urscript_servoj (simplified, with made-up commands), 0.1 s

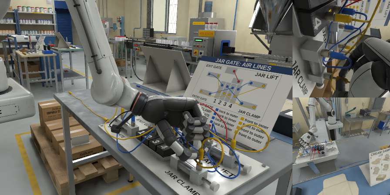R joints 54 41 121 10 -57 -51, 440 -562 85, -2 -85 -52, 100 -5 4, 0, tips 25 51 155, 26 78 157, 10 65 87, -15 62 78, -32 60 71. Torso joints 582. Base. Camera -2 -849 390, 63 72 -29, 76 -65 2
servoj([0.9477, 0.7128, 2.1076, 0.1804, -0.9904, -0.8922])
rq_move(255)
set_thumb([0.025, 0.051, 0.155])
set_index([0.026, 0.078, 0.157])
set_middle([0.010, 0.065, 0.087])
set_ring([-0.015, 0.062, 0.078])
set_little([-0.032, 0.060, 0.071])
set_torso([0.582])
set_base([0.000, 0.000, 0.0000])

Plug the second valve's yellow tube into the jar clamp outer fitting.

servoj([0.9463, 0.7074, 2.1101, 0.1805, -0.9873, -0.8929])
set_thumb([0.026, 0.061, 0.150])
set_index([0.028, 0.068, 0.151])
set_middle([0.010, 0.064, 0.088])
set_ring([-0.015, 0.062, 0.079])
set_little([-0.031, 0.060, 0.072])
set_base([0.000, 0.000, 0.0002])
